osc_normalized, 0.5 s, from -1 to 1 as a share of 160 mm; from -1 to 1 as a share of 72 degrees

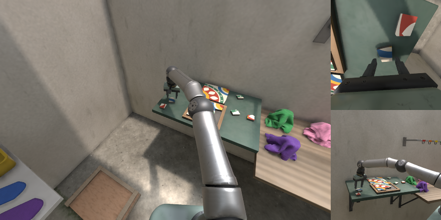R 798 144 44, 21 -2 -98, 11 99 0, 53. Camera 15 154 665, 72 4 -70, 5 -100 0

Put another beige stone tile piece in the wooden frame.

[0.007, 0.001, -0.071, 0.000, 0.000, 0.000, 0.04]
